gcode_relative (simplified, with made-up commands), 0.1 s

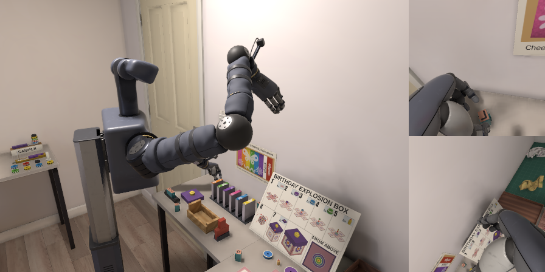R 540 -178 667, 41 61 -68, 54 -76 -36, 96, tips 15 -12 123, 21 106 124, 4 106 125, -13 107 122, -28 104 102. L 552 323 65, 32 -28 -90, -66 -75 0, 23, tips 15 -20 124, 15 -74 125, 6 -43 74, -10 -40 66, -22 -39 60. Camera -42 -1082 919, 32 88 -35, 94 -35 -2

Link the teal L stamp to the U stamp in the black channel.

T2 G91 G1 X1.1 Y0.1 Z-6.1 A0.0 B0.0 C0.0 S22.7
T2 M100 (thumb) -0.4 -0.9 0.0
